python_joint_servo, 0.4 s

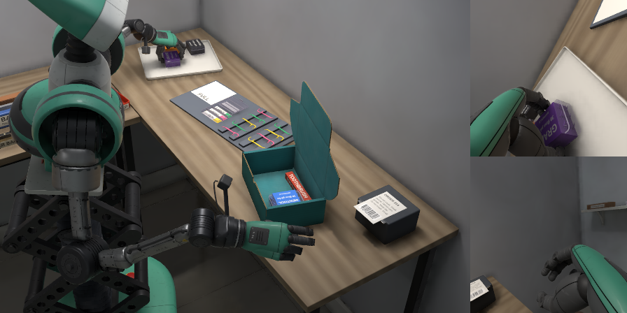R joints 0 21 35 123 42 -48 34, 516 -434 194, 74 35 -58, 63 -66 40, 24, tips 15 27 124, 24 66 125, 6 66 125, -10 41 66, -21 39 59. L joints -24 36 60 89 65 -52 -51, 286 732 25, 12 35 -93, -98 -11 -17, 52, tips 14 -11 124, 23 -78 125, 6 -79 125, -10 -40 64, -21 -39 57. Torso joints 222. Base. Camera 250 -1339 1120, 11 79 -61, 99 -13 0
right.servo_j([-0.003, 0.365, 0.613, 2.144, 0.733, -0.845, 0.595])
right.gripper.move(0.024)
right.move_thumb(0.015, 0.027, 0.124)
right.move_index(0.024, 0.066, 0.125)
right.move_middle(0.006, 0.066, 0.125)
right.move_ring(-0.010, 0.041, 0.066)
right.move_little(-0.021, 0.039, 0.059)
left.servo_j([-0.417, 0.633, 1.053, 1.545, 1.142, -0.901, -0.883])
left.gripper.move(0.052)
left.move_thumb(0.014, -0.011, 0.124)
left.move_index(0.023, -0.078, 0.125)
left.move_middle(0.006, -0.079, 0.125)
left.move_ring(-0.010, -0.040, 0.064)
left.move_little(-0.021, -0.039, 0.057)
torso.move(0.222)
base.move(0.000, 0.000, 0.000)

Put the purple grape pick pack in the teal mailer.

right.move_thumb(0.015, 0.027, 0.125)
right.move_index(0.024, 0.067, 0.126)
right.move_ring(-0.010, 0.040, 0.066)
right.move_little(-0.021, 0.039, 0.060)
left.servo_j([-0.422, 0.636, 1.065, 1.557, 1.142, -0.912, -0.872])
left.gripper.move(0.035)
left.move_thumb(0.015, -0.027, 0.122)
left.move_index(0.023, -0.070, 0.124)
left.move_middle(0.006, -0.070, 0.123)
left.move_ring(-0.010, -0.040, 0.058)
left.move_little(-0.021, -0.040, 0.054)
